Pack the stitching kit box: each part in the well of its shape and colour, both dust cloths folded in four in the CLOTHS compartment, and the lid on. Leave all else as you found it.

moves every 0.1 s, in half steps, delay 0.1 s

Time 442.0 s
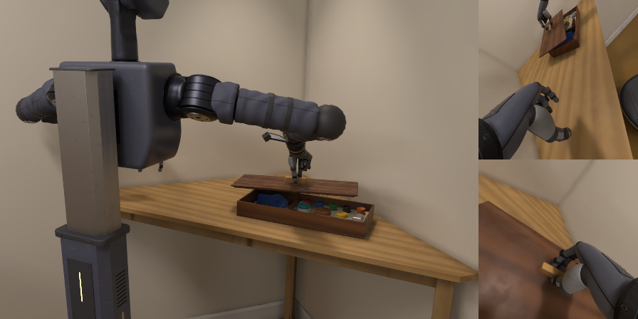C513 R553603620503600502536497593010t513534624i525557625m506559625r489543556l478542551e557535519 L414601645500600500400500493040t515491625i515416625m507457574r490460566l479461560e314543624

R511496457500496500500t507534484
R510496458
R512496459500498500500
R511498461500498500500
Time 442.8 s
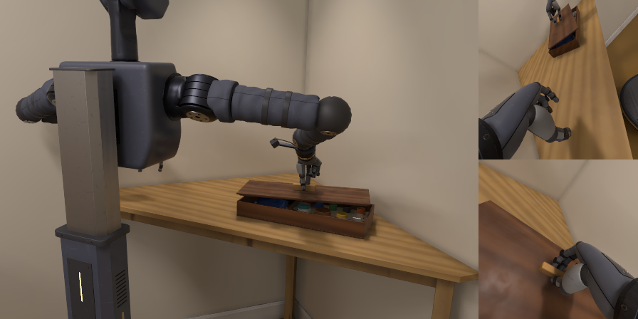C513 R558605604503600503533496594010t514534624i525558625m506559625r489543556l478542551e555529505 L414601645500600500400500493040t515491625i515416625m507457574r490460566l479461560e314543624

R502512484
R501506491
hold
R501498498
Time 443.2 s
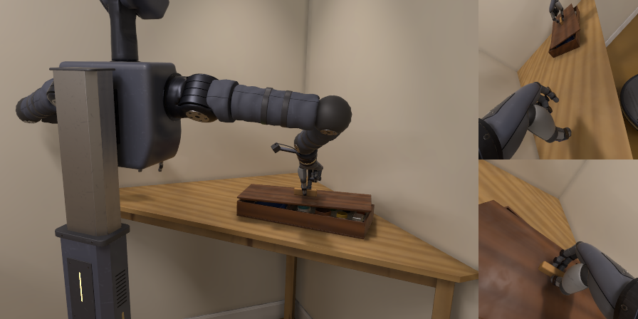C513 R559608601503600503533496594010t514534624i525558625m506559625r489543556l478542551e555528503 L414601645500600500400500493040t515491625i515416625m507457574r490460566l479461560e314543624

Rt508534484i495481492
hold
hold
hold
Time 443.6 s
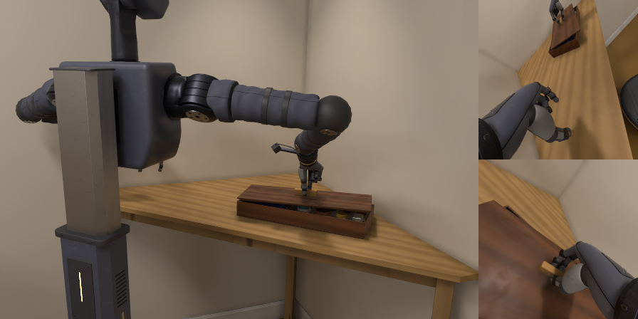C513 R559608601503600503533497594010t515533624i527558625m506559625r489543556l478542551e555528503 L414601645500600500400500493040t515491625i515416625m507457574r490460566l479461560e314543624

hold
Ri493480490
hold
hold
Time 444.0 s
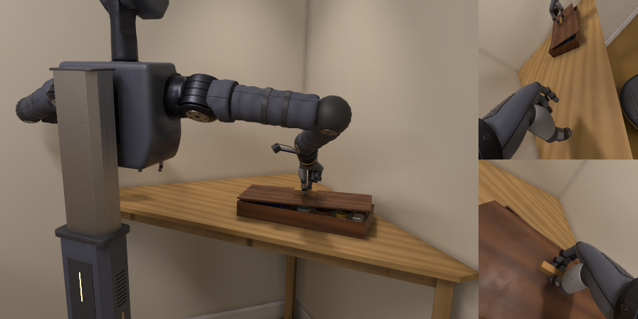C513 R559608601503600503533497594010t515533624i525558625m506558625r489543556l478542551e555528503 L414601645500600500400500493040t515491625i515416625m507457574r490460566l479461560e314543624

hold
R498496499
hold
hold
hold
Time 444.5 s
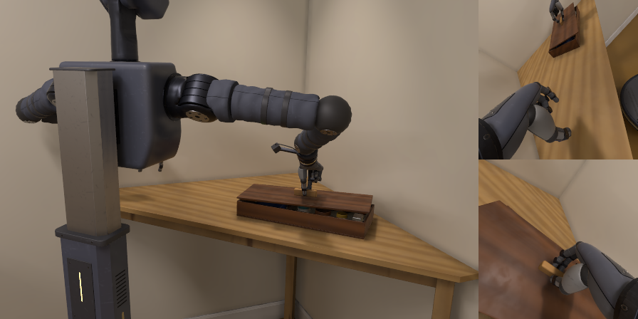C513 R559608601503600503533496594010t516533624i525558625m506558625r489543556l478542551e555528503 L414601645500600500400500493040t515491625i515416625m507457574r490460566l479461560e314543624

hold
Rt508535483m500485492
hold
hold
hold
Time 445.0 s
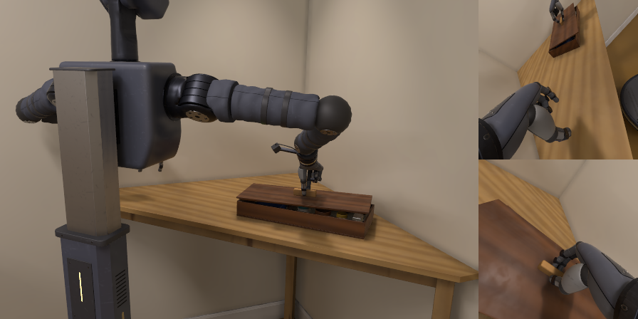C513 R559608601503600503533497594010t518533624i525558625m509558625r489543556l478542551e555528503 L414601645500600500400500493040t515491625i515416625m507457574r490460566l479461560e314543624

Rt505535483i495480491m497487493
hold
hold
Ri489480490
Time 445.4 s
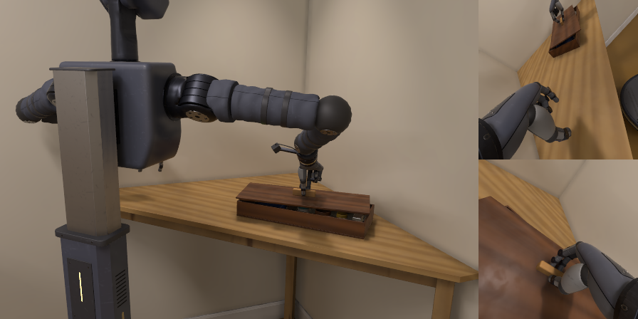C513 R559608601503600503533496594010t517532624i530555624m508559625r489543556l478542551e555528503 L414601645500600500400500493040t515491625i515416625m507457574r490460566l479461560e314543624

Rm497484492
Rt507530487i491484492m497487494
Rt507526489i494486493m497488494
R500496500500502500500t507524491i497488495m498490496
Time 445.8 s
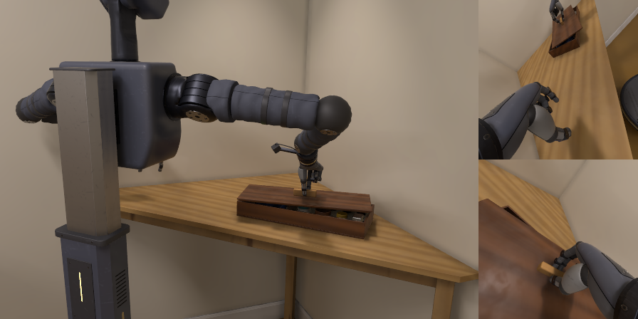C513 R559608601503600503533497594010t517533624i521557625m507558625r489543556l478542551e555528503 L414601645500600500400500493040t515491625i515416625m507457574r490460566l479461560e314543624

R500496500500504500500t504522492i501491496m500493496
R498496499500504500500t500520493i501490497m500495498
R497496500499504502500t496518494i500489496m500498499
R500496500499504502500t493516494
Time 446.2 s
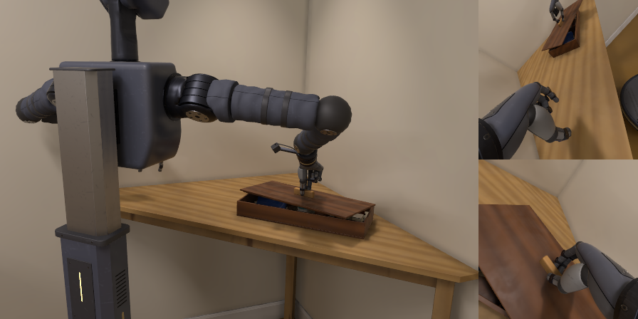C513 R559608601502600502536497593009t524534624i523561626m506556624r489543556l478542551e555529503 L414601645500600500400500493040t515491625i515416625m507457574r490460566l479461560e314543624

R500494500499504502500t493516495i499487495m500498499
R500494500499506502500t494515495
Ri498489496m500494498
R499496502500504500500i498491497
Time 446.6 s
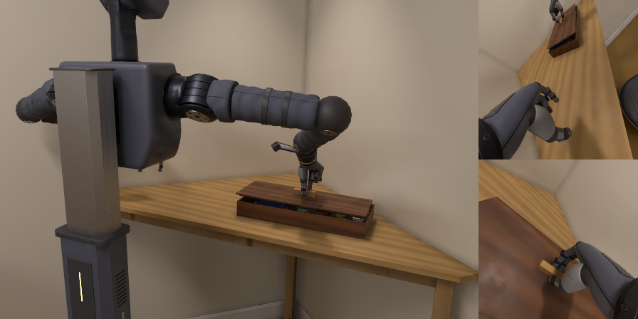C513 R559608601501600501539498592011t517533625i523558625m507559625r489543556l478542551e555529504 L414601645500600500400500493040t515491625i515416625m507457574r490460566l479461560e314543624

R500496500499506502500
R498496499499506502500t501516495m499493497
R500496500499504502500i499492497
R498496499499504502500
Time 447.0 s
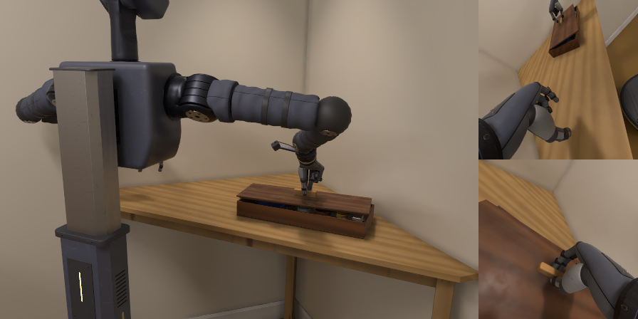C513 R559608601501600501543499590011t515533625i522558625m507560626r489543556l478542551e555529504 L414601645500600500400500493040t515491625i515416625m507457574r490460566l479461560e314543624

hold
hold
hold
hold
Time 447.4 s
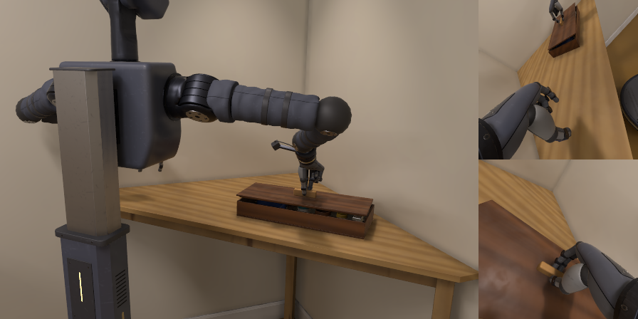C513 R559607601500600500544500590011t516533625i523558625m507559626r489543556l478542551e555529504 L414601645500600500400500493040t515491625i515416625m507457574r490460566l479461560e314543624

hold
hold
R499496502
hold
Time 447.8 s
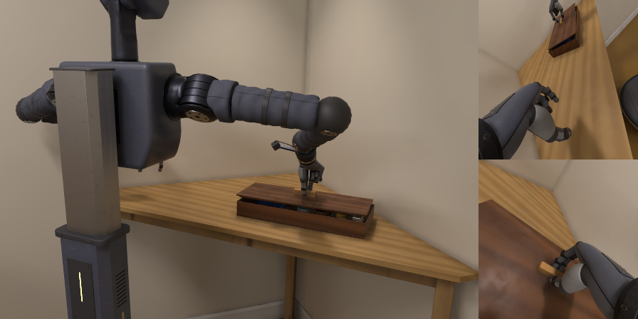C513 R559608601500600500544500590011t516533625i523558625m507559626r489543556l478542551e555529504 L414601645500600500400500493040t515491625i515416625m507457574r490460566l479461560e314543624

hold
hold
hold
hold
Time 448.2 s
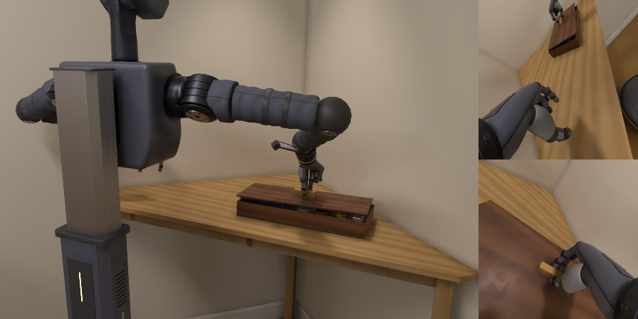C513 R559608601500600500544500590011t516533625i523558625m507559626r489543556l478542551e555529504 L414601645500600500400500493040t515491625i515416625m507457574r490460566l479461560e314543624

hold
Rt500516495i500493498m499493496
hold
hold
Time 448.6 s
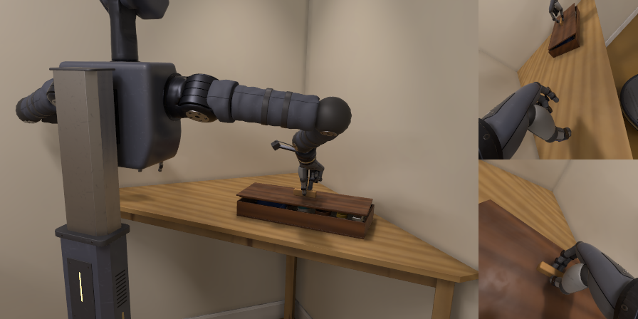C513 R559608601500600500544500590011t516533625i523558625m506560625r489543556l478542551e555529504 L414601645500600500400500493040t515491625i515416625m507457574r490460566l479461560e314543624

hold
hold
hold
hold
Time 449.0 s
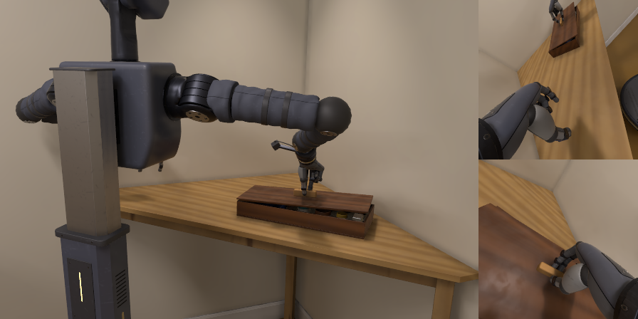C513 R559608601500600500544500590011t515533625i524559625m506560625r489543556l478542551e555529504 L414601645500600500400500493040t515491625i515416625m507457574r490460566l479461560e314543624

hold
hold
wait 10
R498498499500502500500
hold
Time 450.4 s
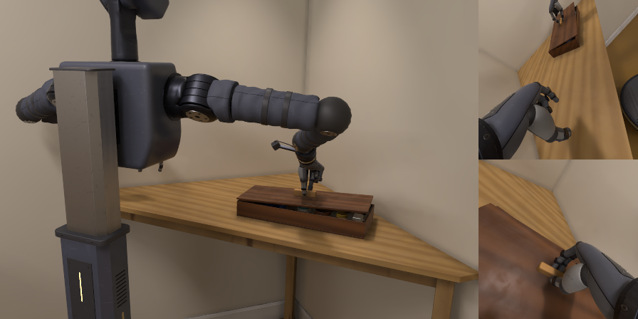C513 R559608601500600500544500590011t515533625i524559625m506560625r489543556l478542551e555529504 L414601645500600500400500493040t515491625i515416625m507457574r490460566l479461560e314543624

R498500499503502500500
hold
R501498498502502501500
R500498500
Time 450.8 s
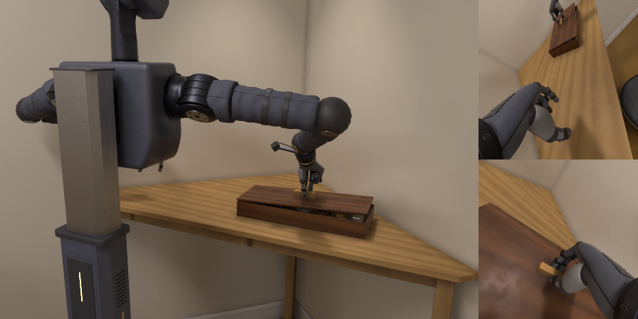C513 R559608601500600502546499589011t515533625i524559625m506560625r489543556l478542551e555529504 L414601645500600500400500493040t515491625i515416625m507457574r490460566l479461560e314543624

R498500499502502501500
R498500499503504500500
hold
R500498500502502501500t502516495i498492497
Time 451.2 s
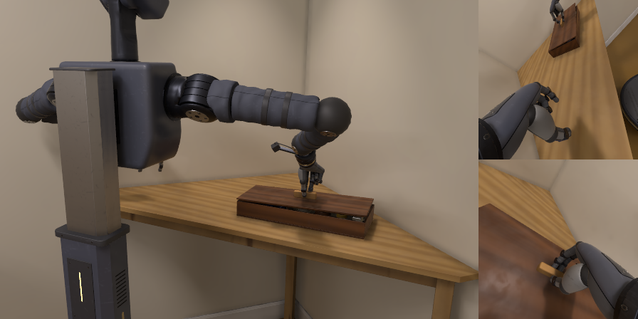C513 R559609601500600503547498588011t515533625i524559625m506560625r489543556l478542551e555530504 L414601645500600500400500493040t515491625i515416625m507457574r490460566l479461560e314543624

R500500500502502501500
hold
R498498499500502500500
R500498497
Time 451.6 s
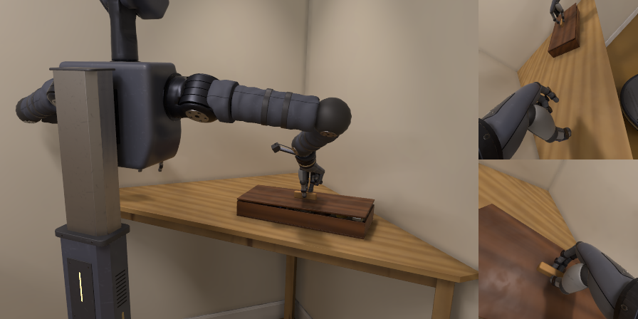C513 R559610601499600504549497587011t515533625i523559625m506560625r489543556l478542551e555530504 L414601645500600500400500493040t515491625i515416625m507457574r490460566l479461560e314543624

R498498499503502500500 L498500499
hold
hold
R500496500
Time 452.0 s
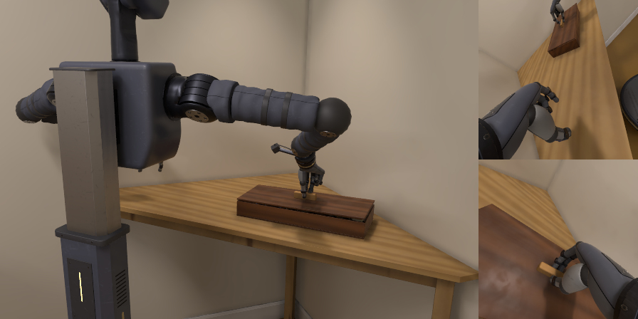C513 R559610601499600505550496587011t515533625i523559625m506560625r489543556l478542551e555530504 L414601645500600500400500493040t515491625i515416625m507457574r490460566l479461560e314543624

hold
hold
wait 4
R498496499499498502500
hold
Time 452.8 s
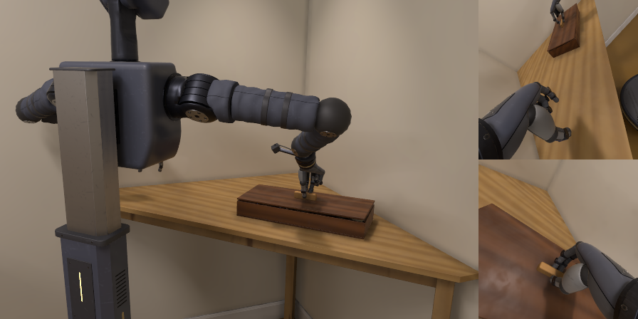C513 R559610601499600505549496587011t515533625i523559625m506559625r489543556l478542551e555530504 L414601645500600500400500493040t515491625i515416625m507457574r490460566l479461560e314543624

hold
R500496500500498500500
hold
hold
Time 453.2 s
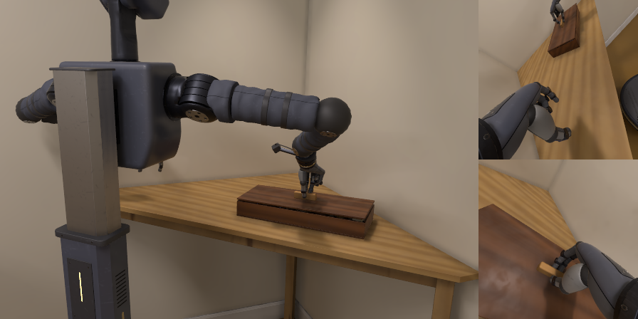C513 R559610601498600504548497588011t515533625i523559625m506559625r489543556l478542551e555530504 L414601645500600500400500493040t515491625i515416625m507457574r490460566l479461560e314543624

R497498500
hold
R498496499
hold
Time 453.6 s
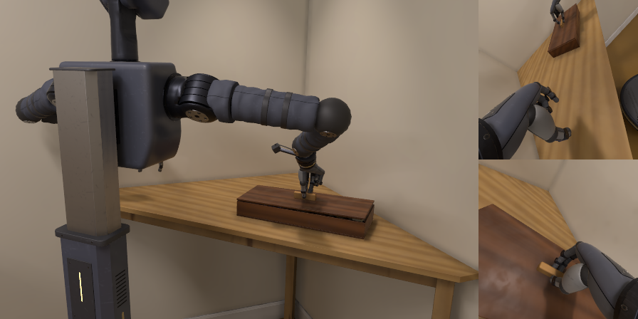C513 R559610601498600504548497588011t515533625i523559625m506559625r489543556l478542551e555530504 L414601645500600500400500493040t515491625i515416625m507457574r490460566l479461560e314543624

hold
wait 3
R498498499
hold
R500498500
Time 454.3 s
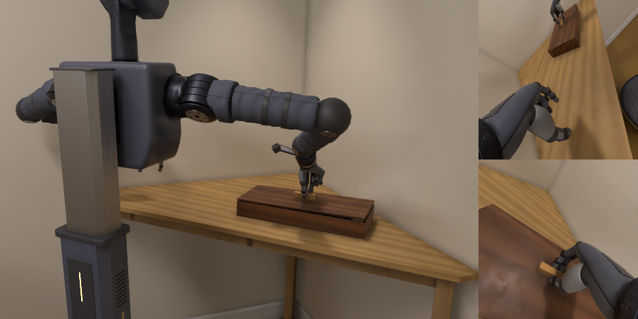C513 R559610601498600504548497588011t515533625i523559625m506559625r489543556l478542551e555530504 L414601645500600500400500493040t515491625i515416625m507457574r490460566l479461560e314543624

R500498500
R498500499
R498500499502498501500
hold
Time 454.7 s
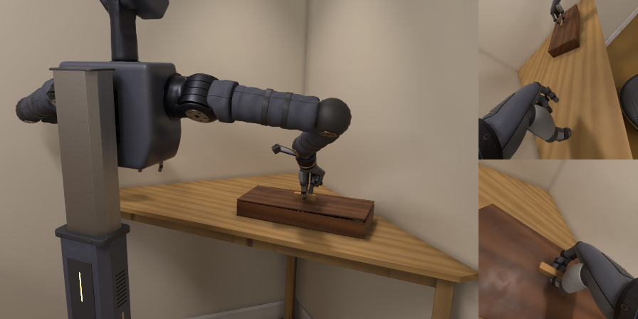C513 R559611601498600504548497588011t515533625i523559625m506559625r489543556l478542551e555530504 L414601645500600500400500493040t515491625i515416625m507457574r490460566l479461560e314543624

R500498500
hold
R498498499
R498498499
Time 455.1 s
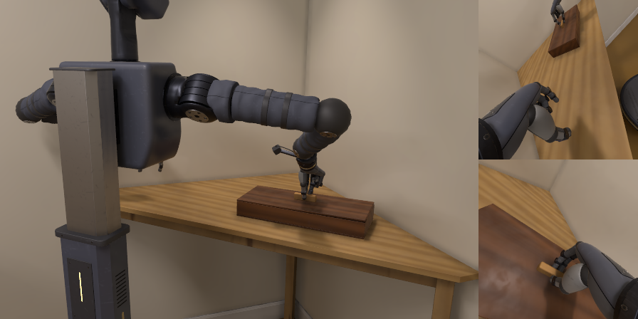C513 R559611601498600505547497588011t515533625i523559625m506559625r489543556l478542551e555530504 L414601645500600500400500493040t515491625i515416625m507457574r490460566l479461560e314543624

R498498499
hold
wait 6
R500500500t501516494i499493497m500493497
R500504500
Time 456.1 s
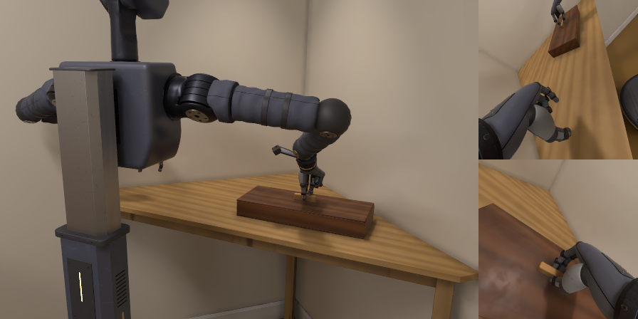C513 R559612601498600505547497588011t515533625i523558625m506559625r489543556l478542551e555530504 L414601645500600500400500493040t515491625i515416625m507457574r490460566l479461560e314542624

R498506499
R498508499
hold
hold
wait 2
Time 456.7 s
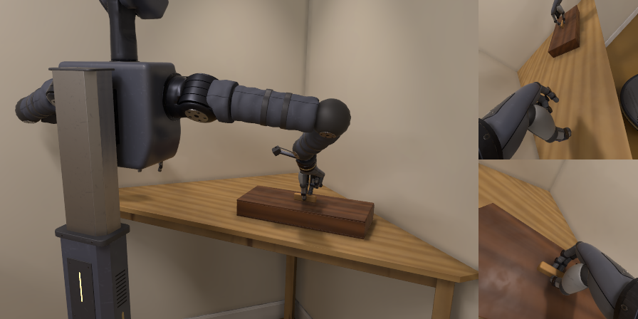C513 R559612601498600505547496588011t515533624i523559625m507559625r489543556l478542551e555531504 L414601645500600500400500493040t515491625i515416625m507457574r490460566l479461560e314542624

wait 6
Rt501508498i500497499m500497499
Rt500501500i500499500m500499500
Rt500499500i500501500m500501500
Rt500497500i500503500m500503500
Rt500497500i500504500m500504500
Rt500492500i500508500m500509500r500499502l500499501
Rt500490500i500512500m500512500r500500504l501498505
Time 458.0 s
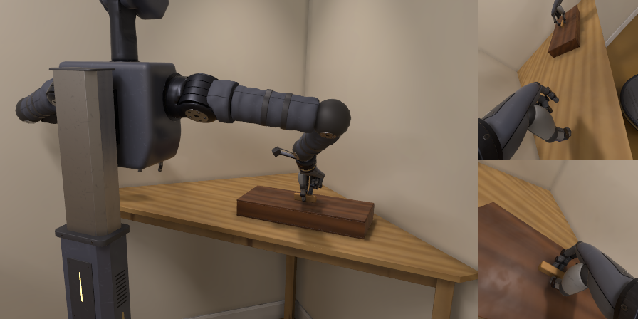C513 R559613601498600505547497588017t515530624i523562625m507562625r489543556l478542551e555531505 L414601645500600500400500493040t515491625i515416625m507457574r490460566l479461560e314543624

Rr500499504l501499504
Rr501497504l501498504
Rr501498504l500499504
Rr500499505
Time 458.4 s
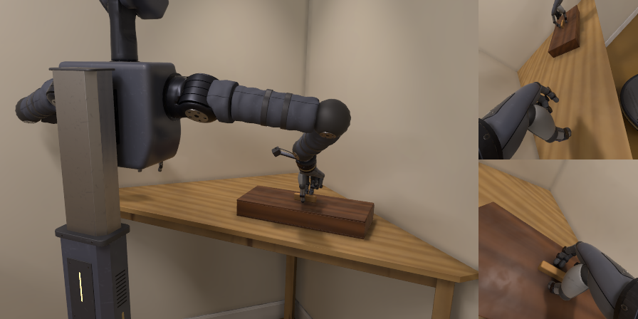C513 R559613601498600505547497588038t515520624i523573625m507574625r490541561l479540555e555531505 L414601645500600500400500493040t515491625i515416625m507457574r490460566l479461560e314543624

Ri500501500l500501503
Rl501500502
hold
hold
R500494500t500499500
